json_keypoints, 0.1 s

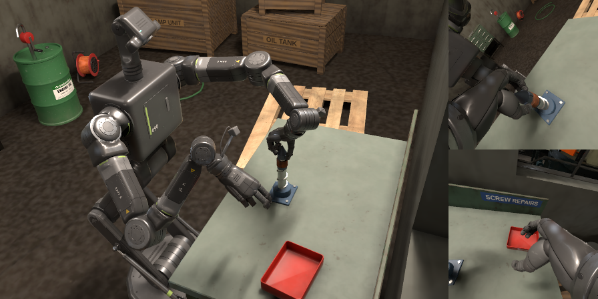R 501 -155 241, 14 38 -91, 94 -34 0, 65, tips 15 7 124, 23 87 126, 6 87 125, -10 40 66, -21 39 60. L 480 126 193, 0 0 -100, 91 -41 0, 32, tips 15 -23 124, 24 -68 125, 6 -72 126, -10 -40 61, -20 -39 55. Base. Camera 870 -956 1072, -40 70 -59, 89 44 -8
{"right": {"points": [484.1, -200.4, 350.3, 461.0, -140.0, 240.6, 541.0, -169.3, 240.7], "thumb": [15.0, 6.8, 124.4], "index": [23.5, 86.8, 125.6], "middle": [6.0, 87.1, 125.4], "ring": [-9.7, 40.2, 66.1], "little": [-21.2, 39.0, 59.6]}, "left": {"points": [480.3, 125.7, 312.7, 503.8, 115.4, 192.7, 456.4, 136.3, 192.8], "thumb": [15.0, -23.0, 124.5], "index": [23.6, -68.0, 125.1], "middle": [6.0, -71.6, 125.6], "ring": [-9.6, -39.8, 61.3], "little": [-20.4, -39.2, 55.0]}, "base": [0.0, 0.0, 0.000]}

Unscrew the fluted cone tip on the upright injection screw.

{"right": {"points": [484.0, -200.4, 349.7, 460.7, -140.0, 239.9, 541.1, -169.4, 240.1], "thumb": [15.0, 6.2, 124.4], "index": [23.5, 86.6, 125.6], "middle": [6.0, 86.9, 125.3], "ring": [-9.7, 40.3, 66.1], "little": [-20.7, 39.0, 60.0]}, "left": {"points": [479.6, 125.8, 311.4, 497.9, 125.7, 191.5, 461.4, 126.5, 191.4], "thumb": [16.5, -40.1, 120.3], "index": [22.6, -62.8, 124.0], "middle": [5.9, -62.3, 122.7], "ring": [-9.6, -39.9, 58.3], "little": [-20.5, -39.3, 53.1]}}
